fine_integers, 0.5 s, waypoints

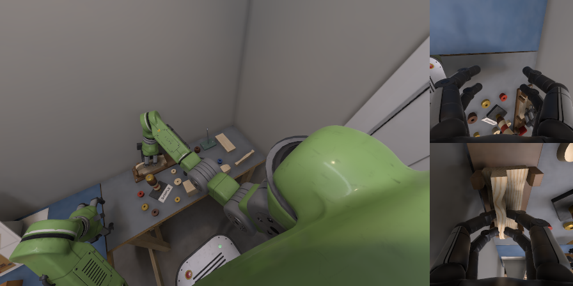R 610 -2 51, 6 37 -93, -99 12 -2, 9, tips 18 -12 146, 18 13 146, -18 11 145, -18 -11 145. L 444 217 96, 49 2 -87, 87 -9 48, 73, tips 18 45 147, 18 -44 147, -18 -44 147, -18 44 147. Base. Camera 95 -45 671, 52 -38 -77, -59 -81 0
60991,-222,5125,-18740,21039,3475,922,1842,-1209,14608,1842,1312,14621,-1842,1055,14508,-1842,-1103,14547,44425,21737,9595,20298,18755,5519,7298,1842,4458,14681,1842,-4440,14673,-1842,-4438,14674,-1842,4439,14673,0,0,0

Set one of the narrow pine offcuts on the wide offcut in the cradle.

60965,-218,4931,-18719,21071,3413,1640,1842,-1546,14638,1842,1700,14625,-1842,1394,14535,-1842,-1447,14574,44446,21682,9600,20270,18781,5537,7313,1842,4442,14609,1842,-4442,14686,-1842,-4441,14687,-1842,4442,14687,-36,20,1
